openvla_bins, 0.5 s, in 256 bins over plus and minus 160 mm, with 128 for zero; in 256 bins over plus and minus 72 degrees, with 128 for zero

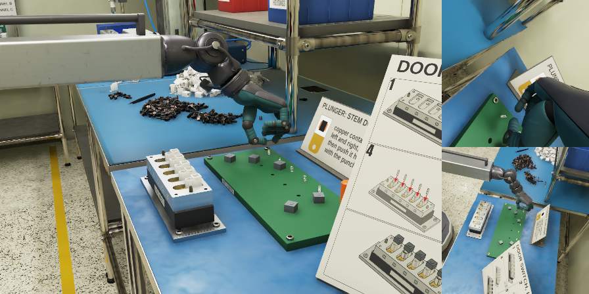R 103 -2 988, 15 99 2, 94 -15 31, 0, tips 18 34 104, 19 62 105, 6 36 87, -8 32 78, -18 32 70. Base. Camera 368, -4 -94 -34

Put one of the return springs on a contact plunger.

128 138 132 128 128 128 0 128 128 128 128 128 128 128 128 128 128 128 128 128 128 128 128 128 128
